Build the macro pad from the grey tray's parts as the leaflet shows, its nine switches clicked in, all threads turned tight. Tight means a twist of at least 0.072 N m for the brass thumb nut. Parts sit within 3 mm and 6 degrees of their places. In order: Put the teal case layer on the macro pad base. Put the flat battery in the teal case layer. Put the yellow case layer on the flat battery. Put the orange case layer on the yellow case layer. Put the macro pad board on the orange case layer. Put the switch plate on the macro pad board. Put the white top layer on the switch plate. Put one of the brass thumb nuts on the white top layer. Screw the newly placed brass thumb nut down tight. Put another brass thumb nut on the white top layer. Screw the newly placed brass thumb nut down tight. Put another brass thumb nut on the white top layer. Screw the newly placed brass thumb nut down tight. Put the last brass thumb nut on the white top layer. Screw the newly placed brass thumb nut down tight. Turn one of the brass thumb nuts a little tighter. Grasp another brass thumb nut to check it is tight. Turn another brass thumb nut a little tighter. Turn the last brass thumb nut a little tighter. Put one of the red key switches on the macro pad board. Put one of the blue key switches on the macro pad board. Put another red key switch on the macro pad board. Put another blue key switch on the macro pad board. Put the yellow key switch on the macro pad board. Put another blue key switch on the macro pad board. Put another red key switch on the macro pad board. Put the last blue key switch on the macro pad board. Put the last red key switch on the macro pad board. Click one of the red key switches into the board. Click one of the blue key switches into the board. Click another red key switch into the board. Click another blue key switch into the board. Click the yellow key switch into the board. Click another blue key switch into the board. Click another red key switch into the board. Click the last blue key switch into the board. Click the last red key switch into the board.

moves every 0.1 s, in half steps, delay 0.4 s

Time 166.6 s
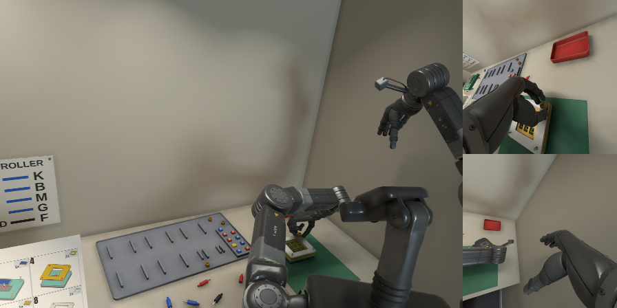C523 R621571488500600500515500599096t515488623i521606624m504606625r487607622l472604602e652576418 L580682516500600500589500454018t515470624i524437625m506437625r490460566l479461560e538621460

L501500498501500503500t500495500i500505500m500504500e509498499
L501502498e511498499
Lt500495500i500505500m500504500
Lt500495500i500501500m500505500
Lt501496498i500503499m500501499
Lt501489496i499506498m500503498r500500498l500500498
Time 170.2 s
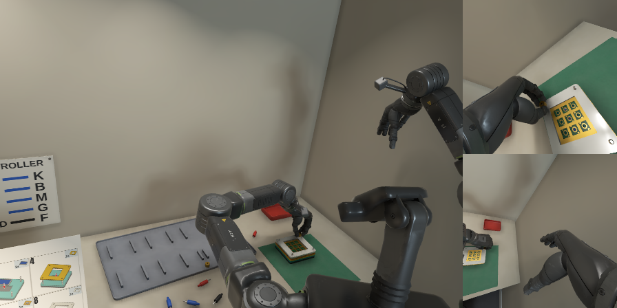C523 R620571488500600500515500599096t515488623i521606624m504606625r487607622l472604602e652576418 L579682516501600501410501457006t518463624i523440626m506443624r490457556l478458551e497633457

L499498496500540500500t499486495i497515495
Lt498485494i497516494m501502499
hold
Lm501501500
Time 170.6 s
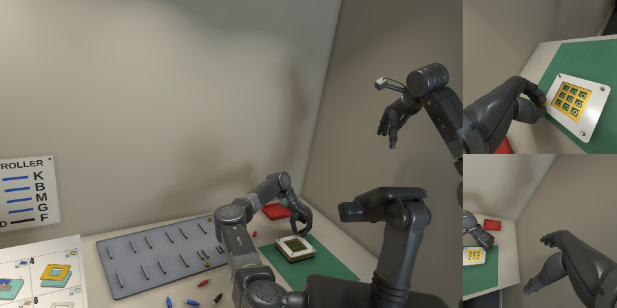C523 R620571488500600500515500599096t515488623i521606624m504606625r487607622l472604602e652576418 L579682517502600500401502517005t514462623i524439626m505445624r490457556l478458551e512641461

hold
Lt499492498i499508498m500501500
Lt501500500i499500500m500500499
L499498496t501501500i500499500m500499499
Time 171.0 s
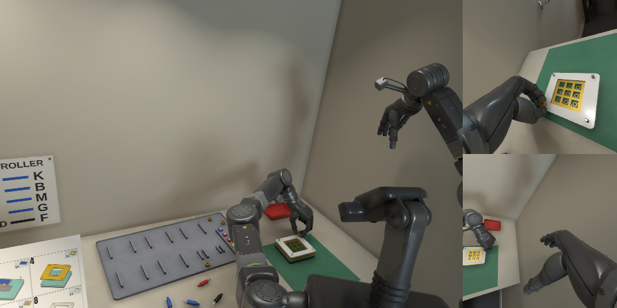C523 R621571488500600500515500599096t515488623i521606624m504606625r487607622l472604602e652576418 L580682517502600499406503533005t515462624i524439626m506446624r490457556l478458551e519640462

Lt501502500i499498500m500498500
Lt500502500i500498500m500498500
Lt500503500i500497500m500497500
Lt500506500i500495499m501491501r500501504l500502503
Lt500506500i499496499m501490501l500501503
